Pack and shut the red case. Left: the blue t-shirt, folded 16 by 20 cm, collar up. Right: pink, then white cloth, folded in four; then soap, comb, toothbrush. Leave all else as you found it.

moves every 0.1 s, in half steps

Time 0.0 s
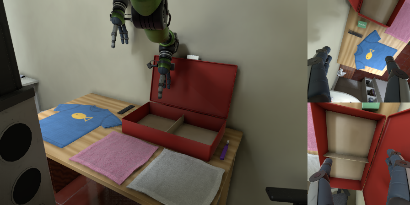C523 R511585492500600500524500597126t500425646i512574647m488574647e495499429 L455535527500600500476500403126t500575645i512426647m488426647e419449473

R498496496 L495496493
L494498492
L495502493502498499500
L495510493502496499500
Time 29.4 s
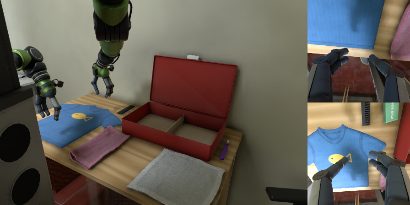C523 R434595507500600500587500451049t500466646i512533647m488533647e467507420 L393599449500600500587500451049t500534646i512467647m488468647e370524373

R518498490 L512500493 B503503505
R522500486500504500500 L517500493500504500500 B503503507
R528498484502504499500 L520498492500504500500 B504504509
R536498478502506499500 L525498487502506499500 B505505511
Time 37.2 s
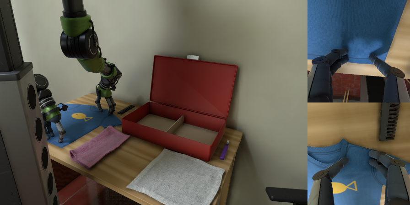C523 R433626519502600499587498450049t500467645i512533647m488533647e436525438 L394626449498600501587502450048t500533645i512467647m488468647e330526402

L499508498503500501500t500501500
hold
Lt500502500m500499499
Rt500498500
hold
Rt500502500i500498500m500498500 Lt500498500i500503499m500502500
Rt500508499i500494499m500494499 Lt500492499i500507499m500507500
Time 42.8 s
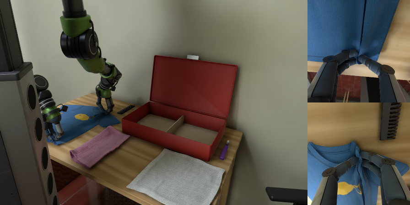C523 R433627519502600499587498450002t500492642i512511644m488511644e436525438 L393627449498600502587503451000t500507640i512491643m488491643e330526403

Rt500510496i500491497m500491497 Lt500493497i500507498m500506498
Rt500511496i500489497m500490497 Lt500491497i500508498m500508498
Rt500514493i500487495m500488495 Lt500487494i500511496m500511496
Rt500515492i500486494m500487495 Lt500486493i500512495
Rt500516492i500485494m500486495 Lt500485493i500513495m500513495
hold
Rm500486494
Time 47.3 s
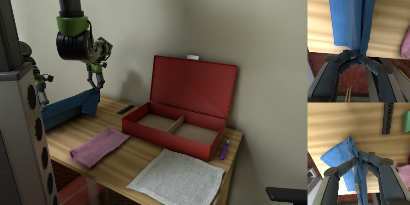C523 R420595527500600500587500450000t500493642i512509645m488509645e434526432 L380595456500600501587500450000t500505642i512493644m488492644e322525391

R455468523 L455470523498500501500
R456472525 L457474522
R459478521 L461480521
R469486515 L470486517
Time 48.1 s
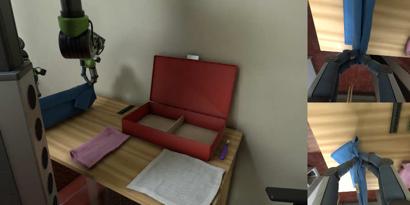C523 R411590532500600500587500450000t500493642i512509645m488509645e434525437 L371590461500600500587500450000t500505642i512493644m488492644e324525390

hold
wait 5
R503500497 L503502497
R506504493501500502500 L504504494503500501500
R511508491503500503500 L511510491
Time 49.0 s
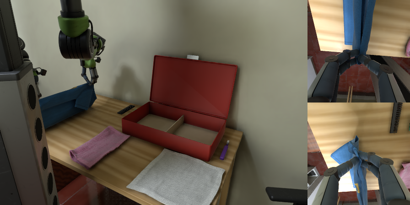C523 R412590532500600500587500450000t500493642i512509645m488509645e434525437 L371590461499600500587501450000t500505642i512493644m488492644e324525390

R516514487504500505500 L516514487503500503500
R522518484505500507500 L522520484502500506500
R525522483505500507500 L525524483505500507500
R528526484505500507500 L527526482506500508500
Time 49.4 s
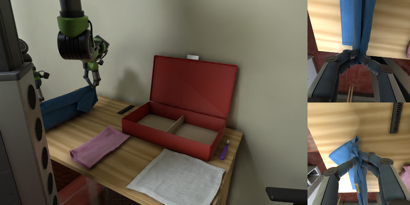C523 R415593530496600502587504450000t500493642i512509645m488509645e434526434 L375594459496600502587504450000t500505642i512493644m488492644e323525390

R527528482505500507500 L529526481506500508500
R527528482506500508500 L527528482506500508500
R527528482506500508500 L527528482506500508500i500514494
R527528482506500510500 L527530482506500508500
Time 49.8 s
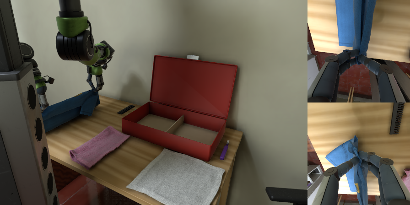C523 R419598527492600505586510450000t500493642i512509645m488509645e434526432 L379598457491599505586510451000t500505642i512493644m488492644e322525391

R527530482506500510500 L526530480506500508500
R527530482506500510500 L527530482506500508500m500514494
R526530485506500510500 L525530483506500510500
R525530483506500508500 L525530483506500510500
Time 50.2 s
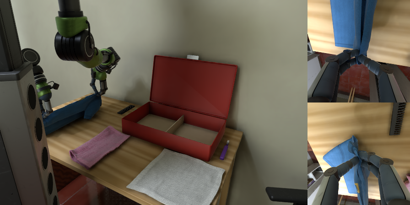C523 R423603525486599508586516451000t500493642i512509645m488509645e435526430 L383603454486599508586516451000t500505642i512493644m488493644e322525393

R525530483506500508500 L525530483506500510500
R525530483506500510500 L525532481506500508500
R525530483506500510500 L525530483506500508500
R525530483506500510500 L525530483506500508500
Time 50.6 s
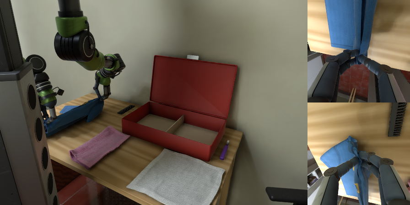C523 R428609522480597512584523452000t500493642i512509645m488509645e435526430 L387609452480597511585523452000t500505642i512493644m488493644e324526396

R525530483506500510500 L525530483506500510500
R525530483506500510500 L525530481506500510500
R525530483506500510500 L527530482506500510500
R525530483506500510500 L525530481506500510500
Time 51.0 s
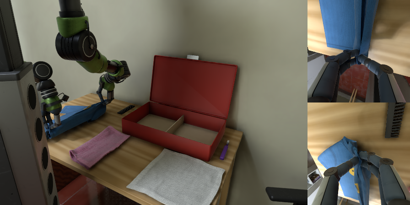C523 R432614520474595515583530453000t500493642i512509645m488509645e435526431 L391614449474595515583530453000t500505642i512493644m488493644e327526399

R527530482506500510500 L527530482506500510500
R527530482506500510500 L527530482506500510500
R525528483506500510500 L525530481506500510500
R525528483506500510500 L525530483506500510500
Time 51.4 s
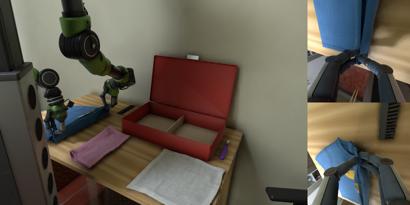C523 R436619518469593518581536454000t500493642i512509645m488509645e437526434 L396619447468593518581537454000t500505642i512493645m488493644e332526402

R525528483506500510500 L525530481506500510500
R525528483506500508500 L525526483506500508500
R522524486504500509500 L522524484505500507500
R517518489503500507500 L516518487504500505500
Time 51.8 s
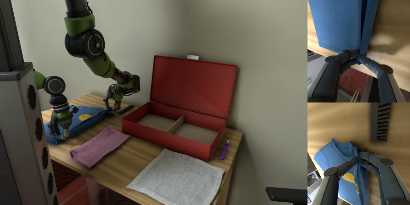C523 R440623515463591521579542455000t500493642i512509645m488509645e440525438 L399623445463591521579542455000t500505642i512493645m488493644e338525405

R510510492 L511512491502500504500
R504504494 L504506494
hold
hold
hold
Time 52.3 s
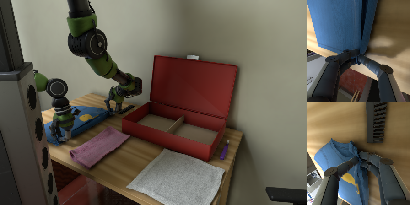C523 R441624515462590522578544455000t500493642i512509645m488509645e442525440 L401624444462590521578544455000t500505642i512493645m488493644e340525406

Rt500516492i500486494m500487494 Lt500486493i500512495m500512495
Rt500513493i500488495m500489495 Lt500490496i500508497m500509497
Rt500512495i500489496m500490496 Lt500492497i500507497m500507497
R501498497t500508497i500493497m500493497 L501498497t500496498i500504498m500504498
Rt500497501i500502500m500502500 Lt500504501i500497500m500497500
R503496497t500490502i500508501m500507501 L502498495t500512503i500491501m500491501
R502496495t500489503i500508502 L502498495i500492502m500492502
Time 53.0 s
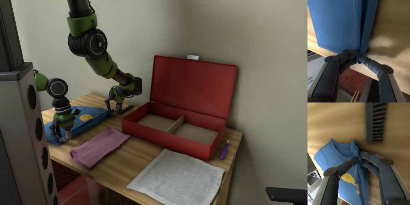C523 R441624515462590521578544455002t500491643i512510645m488510645e442525440 L401624444462590521578544455000t500507642i512491645m488491645e341525406

R502494495t500486502i500511501m500510501 L502496495t500514503i500488502m500489502
R504494494t500493501i500506501m500506501 L505494496t500507501i500494501m500495501
R504494494t500493500i500507500m500508500 L504494494t500508500i500492500m500492500
R504494494t500497500m500505500 L504494494t500503500i500497500m500497500
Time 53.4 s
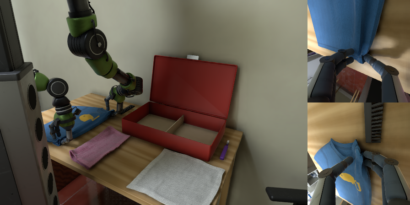C523 R442624514462590522578544455024t500478645i512520646m488519646e442525439 L402624444462590521578544455023t500521646i512481647m488481647e341525406

R504494494t500494500i500506500m500507500 L504494494t500506500i500493500m500493500
R506492493t500496500m500504500 L505494496t500503500i500496500m500496500
R506490493498500496500t500495500i500505500m500505500 L507490495499500498500t500505500i500494500m500494500
R508486492498500494500i500504500m500504500 L508486494498500494500i500497500
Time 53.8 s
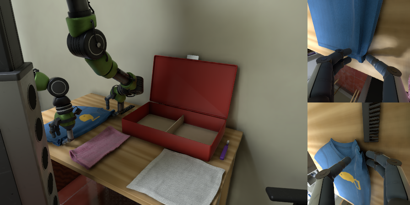C523 R443623514462590522578544455036t500473645i512525647m488526646e441525438 L402623443462590521578544455034t500526645i512475647m488475647e341525406

R510480492496500491500t500497500 L510480492496500491500t500504500i500496500m500496500
R510474492495500489500t500497500i500503500m500503500 L511476489495500487500t500504500i500497500m500497500
R510470492493500488500 L510470492493500488500i500497500m500497500
R506466493493500488500 L506466493493500488500
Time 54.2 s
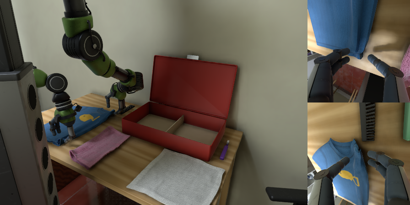C523 R445619513467593519580538454044t500469645i512530647m488530646e438525434 L405619442467593519581538454043t500531645i512471647m488471647e338525405

R501460497492500486500 L501462497492500486500
R494454500491500484500 L494456500491500484500
R487450505490500482500 L486452504490500482500
R482448508490500482500 L483450507490500482500
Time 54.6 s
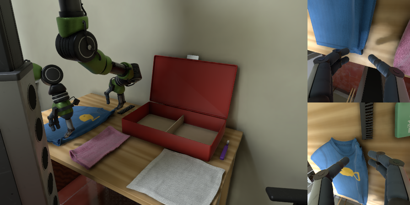C523 R445613513475596514583529452045t500468645i512530647m488530646e435526429 L405613442475596514583528453045t500532645i512470647m488469647e333526403

R479450511490500482500 L478454509490500482500
R476456510491500484500 L477458512491500484500
R475464513492500486500 L473464513492500486500
R470470512493500488500 L471470514493500488500
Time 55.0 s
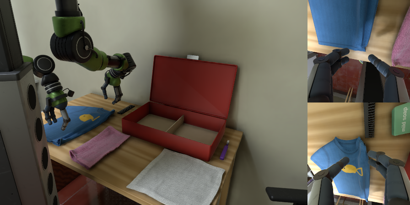C523 R442606514485598509585518451045t500468645i512530647m488530646e433526426 L401606444485598509586518451045t500532645i512470647m488469647e327526399

R465476515493500488500 L466476518494500490500
R458478518494500490500 L461478521494500490500
R452478520494500490500 L454480525494500490500
R446480522494500490500 L449482528494500490500
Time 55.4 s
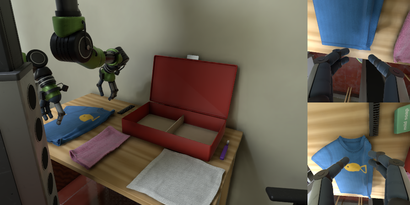C523 R436602517491599505586510451045t500468645i512530647m488530646e434526425 L396602447491599505586510451045t500532645i512470647m488469647e323526396

R441482525495500489500 L443484530494500490500
R435486525496500491500 L440486533495500489500
R431490527496500491500 L437490537496500491500
R431492527494500492500 L437494535494500492500
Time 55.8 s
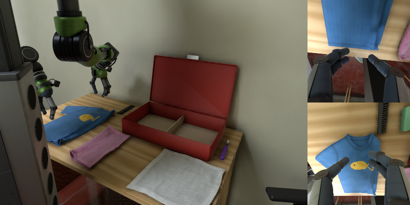C523 R426600521497600502587504450045t500468645i512530647m488530646e434526428 L386600452497600502587503451045t500532645i512470647m488469647e322525392

R448494520 L452496526
R470496510498500496500
hold
hold
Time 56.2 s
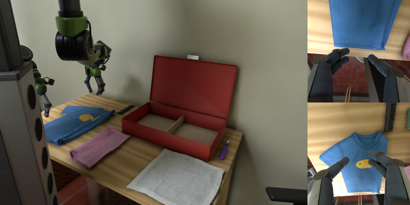C523 R420599524500600500587500450045t500468645i512530647m488530646e434526431 L380599456500600500587500451045t500532645i512470647m488469647e323525392

hold
R498504501 L498504501
R495510504 L494510502m500501500
R491520510 L488522507
